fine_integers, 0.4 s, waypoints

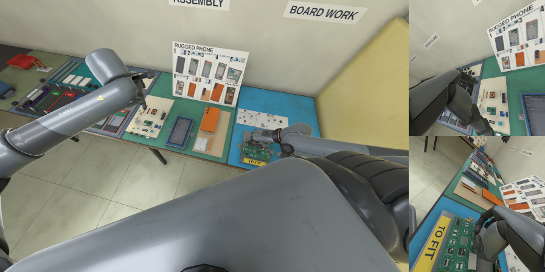R 298 -359 41, 1 -2 -100, 79 62 -1, 0, tips 17 38 107, 25 55 109, 6 45 64, -14 43 57. L 581 78 268, 0 0 -100, -100 0 0, 96, tips 17 13 122, 29 -106 123, 6 -107 125, -18 -107 121. Base. Camera 111 -22 676, 45 -16 -88, -34 -94 0
29812,-35937,4114,13683,28139,-205,0,1721,3753,10749,2463,5481,10913,560,4473,6450,-1356,4295,5680,58127,7788,26783,-22220,22207,5,9600,1687,1264,12196,2906,-10597,12349,560,-10689,12459,-1799,-10703,12099,0,0,0

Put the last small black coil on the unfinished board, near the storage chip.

29189,-33976,3698,11607,29103,-7,0,1816,4106,10598,2465,5182,10750,560,4422,6511,-1333,4219,5724,58166,7792,26800,-22228,22209,3,9600,1685,1264,12196,2906,-10597,12349,560,-10689,12459,-1799,-10703,12099,1,-1,2
